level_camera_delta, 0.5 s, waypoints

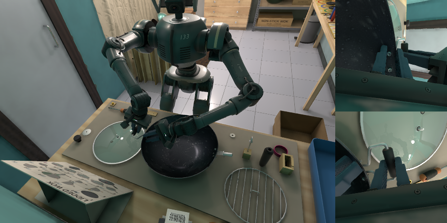R -214 638 554, -31 94 14, -87 -34 35, 17. L -160 652 510, -91 40 10, -33 -85 41, 18. Base. Camera 748, -7 69 72, 100 10 0

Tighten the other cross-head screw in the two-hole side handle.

R501500499499500498483 L512491495500500500501 B500500500
